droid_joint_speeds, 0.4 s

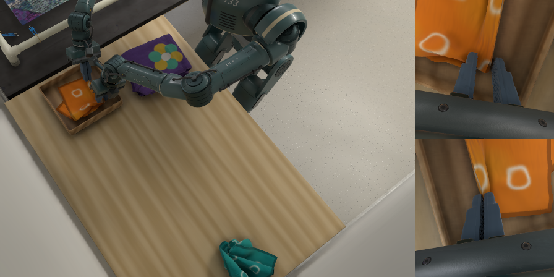R joints 68 49 -82 90 -96 52 -56, 554 -189 833, 30 40 -87, 95 -2 32, 2. L joints 85 0 -106 66 78 -57 -19, 555 -85 830, 31 -19 -93, -95 0 -31, 20. Torso joints 364. Base. Camera 789 751 2298, -28 -30 -91, -80 60 4

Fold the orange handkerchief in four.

[0.00, 0.00, 0.00, 0.00, 0.00, 0.00, 0.00, 0.96, 0.14, 0.23, 0.13, 0.30, 0.11, -0.11, -0.03, 0.74, 0.000, 0.000, 0.000, 0.000]
